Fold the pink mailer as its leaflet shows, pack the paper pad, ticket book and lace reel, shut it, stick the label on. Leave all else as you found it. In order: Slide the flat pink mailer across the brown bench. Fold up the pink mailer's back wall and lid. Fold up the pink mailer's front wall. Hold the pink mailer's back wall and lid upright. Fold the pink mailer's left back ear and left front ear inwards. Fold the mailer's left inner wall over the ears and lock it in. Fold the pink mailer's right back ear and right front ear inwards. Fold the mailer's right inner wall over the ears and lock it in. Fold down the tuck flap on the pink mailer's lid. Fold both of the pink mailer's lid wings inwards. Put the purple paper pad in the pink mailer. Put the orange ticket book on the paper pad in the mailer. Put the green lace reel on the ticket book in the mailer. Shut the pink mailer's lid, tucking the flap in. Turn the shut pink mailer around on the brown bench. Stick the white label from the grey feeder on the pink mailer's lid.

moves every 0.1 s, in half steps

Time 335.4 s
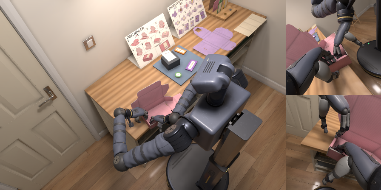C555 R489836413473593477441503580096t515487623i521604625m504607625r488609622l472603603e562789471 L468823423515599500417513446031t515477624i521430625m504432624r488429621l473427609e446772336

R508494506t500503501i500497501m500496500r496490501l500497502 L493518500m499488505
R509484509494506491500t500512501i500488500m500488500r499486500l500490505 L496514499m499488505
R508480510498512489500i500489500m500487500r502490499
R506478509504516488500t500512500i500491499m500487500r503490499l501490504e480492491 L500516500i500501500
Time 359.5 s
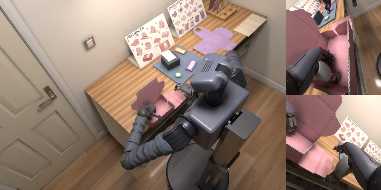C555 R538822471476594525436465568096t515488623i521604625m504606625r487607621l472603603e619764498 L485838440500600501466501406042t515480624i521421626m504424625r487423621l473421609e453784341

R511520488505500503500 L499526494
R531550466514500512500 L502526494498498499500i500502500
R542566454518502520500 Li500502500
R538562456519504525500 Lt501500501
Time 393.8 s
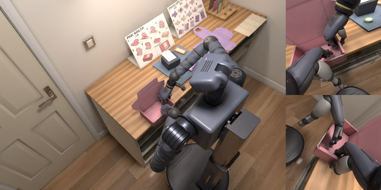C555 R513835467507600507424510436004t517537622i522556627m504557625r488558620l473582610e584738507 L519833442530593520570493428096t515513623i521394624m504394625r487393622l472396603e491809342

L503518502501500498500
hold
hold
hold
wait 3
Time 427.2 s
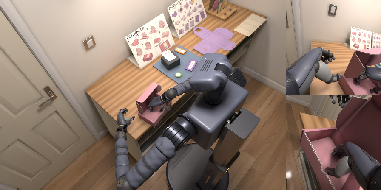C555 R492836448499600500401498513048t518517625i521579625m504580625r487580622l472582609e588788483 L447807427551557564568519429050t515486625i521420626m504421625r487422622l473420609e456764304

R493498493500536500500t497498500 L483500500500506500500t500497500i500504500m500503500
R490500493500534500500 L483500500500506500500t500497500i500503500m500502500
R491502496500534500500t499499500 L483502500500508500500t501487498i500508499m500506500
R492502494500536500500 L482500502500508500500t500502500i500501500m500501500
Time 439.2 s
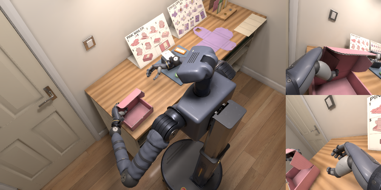C555 R486808506446544428417487554041t515519625i521574625m504574625r487575622l472577609e605784498 L438808442552547571568527432025t515471623i521430625m504433625r488435622l473433610e456781318

Lt500501500i500499500
Lt500501501
hold
hold
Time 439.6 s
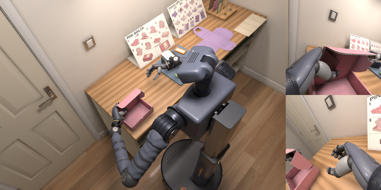C555 R486808506446544428417487554041t515519625i521574625m504574625r487575622l472577609e605784498 L438808442552547571568527432028t515474624i521429625m504433625r488435622l473433610e456781318

Lm500500501
L499500502t500494498i500504499m500501500
L495500504t501484495i500509498m500505498
L491500509t502473490i499514496m500508497
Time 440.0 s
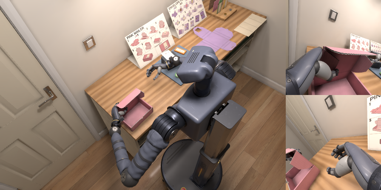C555 R486808506446544428417487554041t515519625i521574625m504574625r487575622l472577609e605784498 L438808442552547571568527432018t516468623i521433624m504435624r488436622l473433610e456781318

L490500510t502472489i499516496m500509497
L489500509t501478492i500514496m500508498r500501500l500502500
L489500509t499486494i500511497r500503500l500504500
L490500508t499484493i500512496m500505499r500504500l500504500
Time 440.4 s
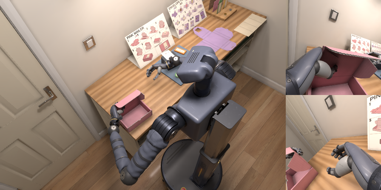C555 R486808506446544428417487554041t515519625i521574625m504574625r487575622l472577609e605784498 L435808445553547571568527432001t518458621i521441623m504442622r488437622l473436610e455782321

L491500509t499483492m500506499r500504500l500504500
L491500509t499482492r500503500
Lt499481491i500511496m501506498r500503500l500502500
R503500502t500499500m500501500r500501500l501501500 L499500504t498480491l500502500
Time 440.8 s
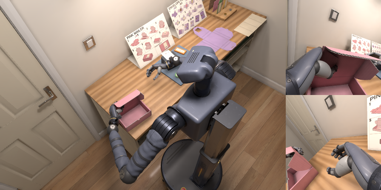C555 R486808506446544428417487554041t515519625i521574625m504575625r487575622l472577609e605784498 L434808446553546571568527432000t518458621i521443623m504444623r488442622l473439610e454782322

R511500505501502498500 L509500511m501506498
R519500508502504497500 L521500522
R521500508502504497500 L535502537499498502500t498479490i499511496m500507497r500501500l500501500
R521500508504504498500 L543500547
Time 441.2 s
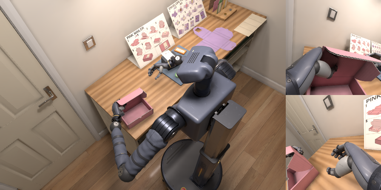C555 R489808507445546430418488556042t515518625i521574625m504575625r487576622l473578609e608782498 L439808452552547571568527432000t518458622i521443623m505444623r488443622l473441610e452782325

R519500508 L547500552499498502500
R519500508501504498500 L547500552500498500500
R517498507501504498500 L544500548502496501500t498479490m500508496r500501500e433444551
R516500509504504498500 L541502543e438444557
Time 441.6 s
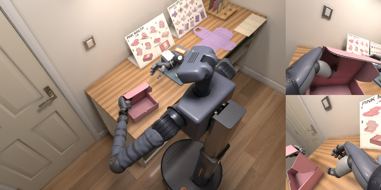C555 R493808509444548432420488558042t515518625i521574625m504575625r487576622l473578609e612781498 L449807463551546573570527434000t517458622i521444623m504445623r488444622l473441610e441775334

R516500509 L541504543e454462558
R518500505501502498500 L546504546497498500500t498479490i499509497e470482560
R517500507501504498500 L543504543e483494556
L533504533499498502500e490498542
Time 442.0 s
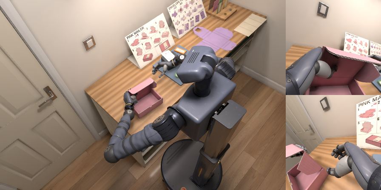C555 R497809511443550435421488560042t515518625i521574625m504575625r487576622l473578609e616779498 L458807472550546573571527434000t517458622i520444623m504445623r488444622l473441610e434770346

R503500500501500498500 L521504522e495500528
Lt497479491m501508496
hold
hold
hold
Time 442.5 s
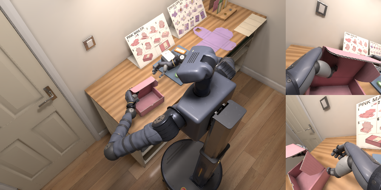C555 R497809511443550435421488560042t515518625i521574625m504575625r487576622l473578609e616778498 L459807474550546573571527435000t517458622i520444623m504445623r488444622l473441610e434770349

Lm500509495
hold
R500500503
Lt496479490
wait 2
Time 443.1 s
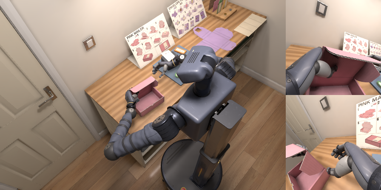C555 R497809511443550435421488560042t515518625i521574625m504575625r487576622l473578609e616778498 L459807474550546573571527435000t516458622i520444623m504445623r488444622l473441610e434770349

R493500485509508501500t500498500i500503501m500502500r500502500l500502500 Li500508497m501510495
R487500469517514504500e518482505
R487500462519516504500i500502500e519470515
R486496464519514504500e510464521
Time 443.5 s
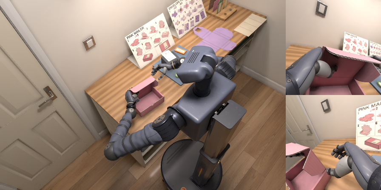C555 R495809506438555445426481564046t514517625i521577626m504577625r487578622l473580609e619775499 L459807474550546573571527435000t516458622i520444623m503445623r488444622l473441610e434770349

R486494461515508506500e503508492
R489496473511508505500e504558452 Lt495479490m501511494
R494502481510512502500e503572436
R496502485510512500500e498558443
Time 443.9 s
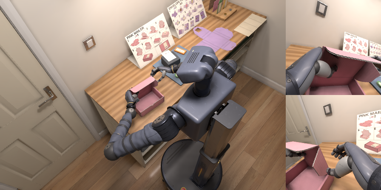C555 R492808500432558455432472567046t515516625i521577625m504577625r487578622l473580609e620782493 L459807474550546573571527435000t516458622i520444623m503445623r488444622l473441610e434770349

R492502477e493550451
R486504471500504497500e485546455
R478504468497504498500 Lm502511493
R473502472494506498500t501506500i500495500m500495500r500495500l500496500
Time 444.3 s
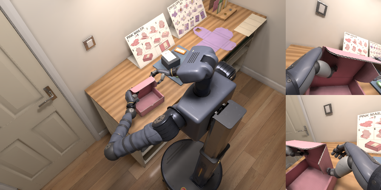C555 R489809495431559458434472570046t514517625i521577625m504577625r487578622l473580609e617792483 L459807474550546573571527435000t516459622i520444623m503445622r488444622l473441610e434770349

R469500478491508496500
R465500483492508494500t501506500i500495500m500495500r500495500l500496500
R465500488492506494500t501506500i500495500m500495500r500494500l500496500 Lt495480490i500507497
R468500490493506495500t501500500i500495500m500495500r500494500l500496500
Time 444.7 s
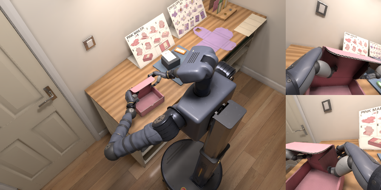C555 R482809491431559458437479575034t514522625i521571625m504571625r487571622l473575609e608800475 L459807474550546573571527435000t516459622i520444623m503445622r488444622l473441610e434770349

R477500494495504497500i500495500m500495500r500494500l500496500
R486500495497504498500i500495500m500495500r500494500l500496500
R492500497i500495500m500495500r500494500l500495500 Lt494480490m502512493
R494500498498502499500i500495500m500495500r500494500l500495500
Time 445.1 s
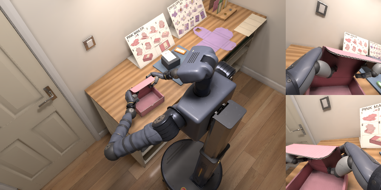C555 R479809489431559459439482577030t514520625i521564625m504564625r487563622l473569609e604803472 L459807474550546573571527435000t516459622i520444623m503446622r488444622l473441610e434770349

R496500499i500495500m500495500r500494500l500495500
R496500499498502499500i500495500m500495500r500494500l500495500
Ri500495500m500495500r500494500l500495500
R497500500i500495500m500495500r500494500l500495500
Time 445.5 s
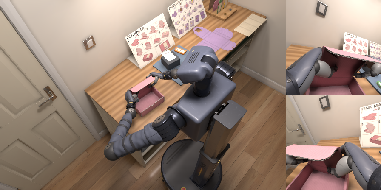C555 R478809489431559459439484578023t514520625i521558626m504558626r487555622l472563609e603803472 L459807474550546573571527435000t516459622i520444623m504446622r488444622l473441610e434770349

R497500500i500495500m500494500l500494500
Ri500494500m500494500r500499499l500494500
R498502499t502512499i499496499m500498499r501497499l500492500
Rt503525494i499491495m500497497r501497499 Lt494480490i500506498
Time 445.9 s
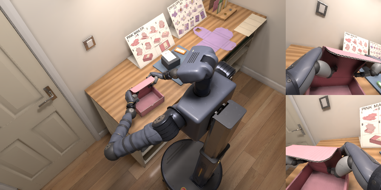C555 R478809490431559459439483578017t514521625i521554626m504553626r487552622l472555610e602803472 L459807474550546574571527435000t515459622i520444623m504446622r488444622l473441610e434770349

Rt504535488i498485492m501494495r501496498
Rt503529488i499484491m501492495r501494497
Rt502526490i499482492m501490496l500498500
Ri501481492l500498500
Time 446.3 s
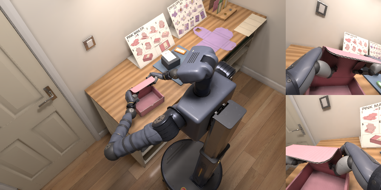C555 R478809489431559459439483578003t515533623i518552624m505551624r488550621l472551610e602804472 L459807474550546573571527435000t515459622i520444623m504446622r488444622l473441610e434770349

hold
Rt502526489i498483491 L500502500
hold
hold
R497500498501500498500 L497504498499500502500t496486494i500504499m501508495
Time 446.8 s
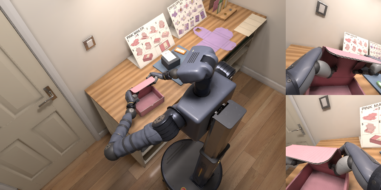C555 R478809489431560459439483578003t516532623i522550624m505550624r488550621l472550610e602804472 L459807474550546573571527435000t515459622i520444623m504445622r488444622l473441610e434770349

R495500497502500497500 L493508495500500500500t498496499i500501500m500503499
R495500494502500497500 L491510496501500498500t500501500i500499500m500499500r500499500l500499500
R493500495502500497500 L492508494503500500500t500502500i500498500m500498500r500497500l500497500
L488504489503500500500t499502500i500497500m500497500r500496500l500496500
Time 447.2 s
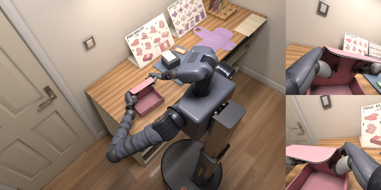C555 R477809489433562460439484577003t516532623i522550624m505550624r488549621l472549610e601804471 L458809473551543574571527435004t516462623i520442623m504443622r488442622l473439610e436773347

Rt499519493i498487494m499494497r500497498 L483502486500500500500t499504499i500495500m500495500r500494500l500494500
L479502488493510500500t498517500i500483501m500486501r500484500l499486500
R502500501t499522491i499485493m500493496 L479500492488520499500t498527499i500472501m500479502r500479500l499483501
Rt499520493 L481498496487526498500t499537498i500467500m500477502r500476500l499476499
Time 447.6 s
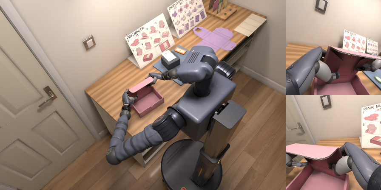C555 R477809489433562460439483577003t515533623i517551624m504550624r488549620l472549609e600804471 L454809470559547566565522427048t515485624i520419625m504425624r487423622l472422611e436773344

Rt499517494i502486494m501494497r500499500 L482500497488526499500t500532497i501483501m500482502r500484500l500483498
Ri503485493 L485498490498520506500t500511500i501497501m500488501r500490499l501491498
Ri501486493 L487496481509516511500t500495502l501497499
Rt498521493i498486494r501498499 L486496475515514513500t500490502i500502500
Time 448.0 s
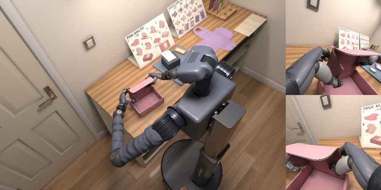C555 R477809489433562460439484577003t516532623i522551625m504550624r488548620l472549609e600804471 L451809467565550557552526418077t515502624i521410626m504410626r487409621l473408608e441779343

Rt497519493i499487494 L486494475519514515500t500493501
Rt497521492 L482492477521514519500t500495501
Rt497525491i495487494m500494497 L478490480522516520500
Rt498528488i495485492m500493496 L473490483523516519500t500497500
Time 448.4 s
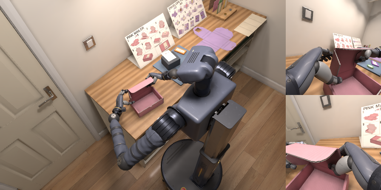C555 R477809489433562460439484577003t515532623i522551625m504549624r488548620l472549609e600804471 L447807462565550558538545419072t515497625i521410625m504410626r487409621l473407608e449787341

Ri496483492m501493496 L469490485519516515500
Rt498526490i498480491m502490496 L458494483505516513500
Rt498528489i497479491 L451498483491516509500
Rt499529488i497478490 L461506490481518506500
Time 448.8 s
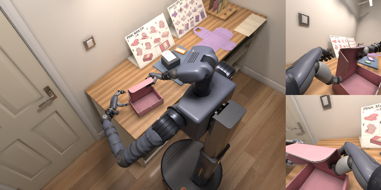C555 R477809489432562460439484577003t515531624i521550625m506548625r489547620l472549609e600804471 L438807459567555550524549416070t515495624i521410625m504410626r487409621l473407608e447787344

Rt499531487i498480490 L478512497472518505500t500501500e455458530
L484514501469518505500e458458532
L486516502469518505500
L489516502469518505500t500501500
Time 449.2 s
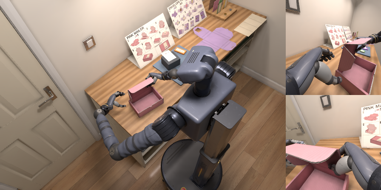C555 R477809489432562460439484577003t515531624i521549625m507548625r489547620l472549609e600804471 L435810458570566527510529405071t515496624i521410625m504410626r487409621l473407608e439779352

L487514501469518505500
Ri498480490r499500500 L486514502469518505500
L488518506469518505500
L497528518473518508500
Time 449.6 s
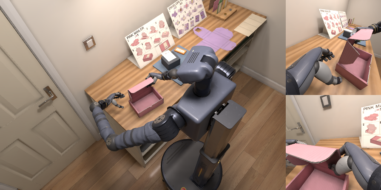C555 R477809489432562460439484577003t515531624i521550625m507548625r488548620l472549609e600804471 L432814458570572502496507400071t515496624i521410625m504410626r487409621l473407608e434773363

L508542530480516511500
L528554537489514512500
L548558533498510510500
Ri497481490m498490494r501499500 L553544515
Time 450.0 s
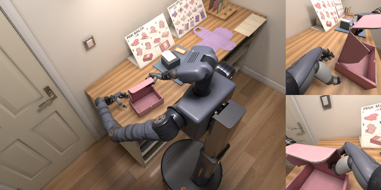C555 R477809489432562460439484578003t515531624i521549625m507548625r488548620l472549609e600804471 L440826464564576491486500401071t515496624i521410625m504410626r487409621l473407608e437774376

L544526499
L523510494
L507502497
Ri497482492 L500500500
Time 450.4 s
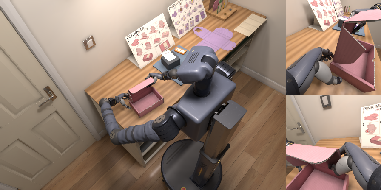C555 R477809489433562460439484577003t515531624i522549625m508548625r488547620l472549609e600804471 L444828463564576491486500401071t515496624i521410625m504410626r487409621l473407608e438777373

hold
hold
R505502493501498498500t498524492i498486494
R509504487501494498500t499509498i500495498m499497499
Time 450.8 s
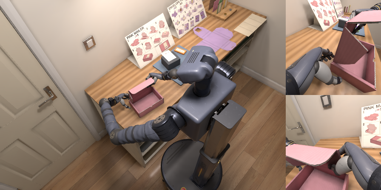C555 R477809488433563459438484577003t516529624i525548625m508548625r488547620l472549609e601804471 L444828463564576491487500401071t515496624i521410625m504410626r487409621l473407608e438777373

R508502489501488498500t500500499i499501500m500501500r500501500l500501500
R506502495501484498500t500500499i497505501m501503500r500503500l500503500
R504502498501484498500t500499499i500507502m501504500r500504500l500504500
R503502500501484498500t499498499i500504500m502505500r500505500l500505500
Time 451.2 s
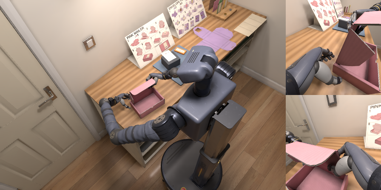C555 R479810486439564453430484570010t516527624i522552626m509551625r488551620l472553609e603801477 L444828463564576491487500401071t515496624i521410625m504410626r487409621l473407608e438777373

R503500500503482500500t499491500i500518500m501511501r500516501l499517500
R504500501503482500500t499482500i499531497m499523501r500520501l499523500
R506500502501484498500t499474499i499538494m499524501r499529501l501522501
R504498501501484498500t500469497i500525499m497526499r500523502l499524499
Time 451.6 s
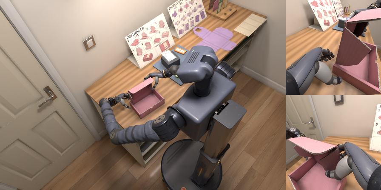C555 R480810486446565447422484560063t515503624i522585623m508577626r488578622l472579611e604795485 L444828463564576491487500401071t515496624i521410625m504410626r487409621l473407608e438777373

R504500501501482498500t500484499i499513501m497517499r500515501l501515499
R503500502501482498500t502498500i499503502m498511499r500510500
R505500503502482497500t502508502m498504500l501504498
R505498503501482498500t500508501i500499500l500503499e494476530
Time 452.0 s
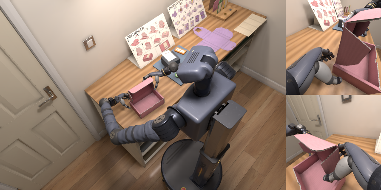C555 R481810486455566441414485549080t516497624i521592625m505591625r488591622l472591608e603790492 L444828463564576491487500401071t515496624i521410625m504410626r487409621l473407608e438777373

R504498505501482498500i500499500 Le496494499
R504498505501480498500t499503500m499500500
R505500503502478497500
R505502503502478497500t500502500
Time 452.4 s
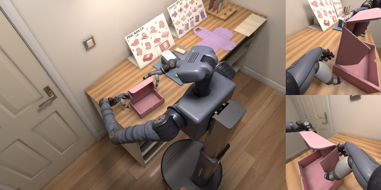C555 R483810487465568435407486535076t515501624i521591625m504591626r488592622l472593608e601786496 L444828463564576491487500401071t515496624i521410625m504410626r487409621l473407608e437776373

R504500505502476497500
R504498508501474496500
R503498509502470497500
R507498515502472497500
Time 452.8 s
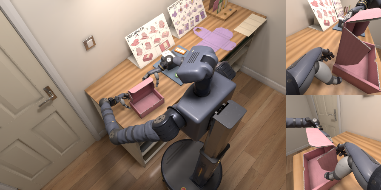C555 R484810489481569431402487515074t515502624i521591625m504591626r488592622l472593608e595785499 L444828463564576491487500401071t515496624i521410625m504410626r487409621l473407608e437776373

R529496532505484496500
R551494550509498494500
R557494544516510491500
R550494530522516489500
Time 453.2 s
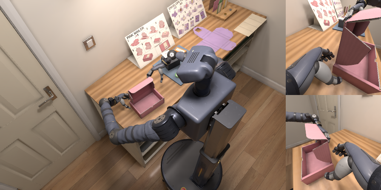C555 R494809498484576437401492515074t515502624i521591625m504591626r488592622l472593608e599781502 L444828463564576491487500401071t515496624i521410625m504410626r487409621l473407608e437776373

R543496518526516487500
R540496516526516487500
R540496516526518487500
R539496515524516487500
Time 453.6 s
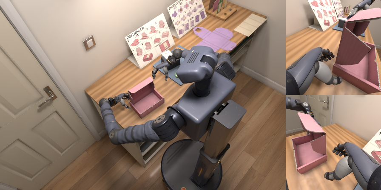C555 R503809502485588456404497526074t515502624i521591625m504591626r488592622l472593608e611773504 L444828463564576491487500401071t515496624i521410625m504410626r487409621l473407608e437776373

R523496509515508493500
R508498503
R500500500500500500500
hold
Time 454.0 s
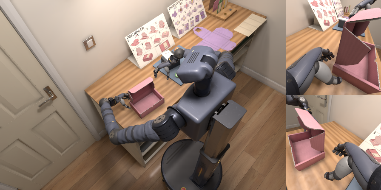C555 R505809503486590460404498528074t515502624i521591625m504591626r488592622l472593608e614771504 L444828463564576491487500401071t515496624i521410625m504410626r487409621l473407608e437776373

R505500503
R532502525505504496500
R562504548512508494500
R578504559515510493500
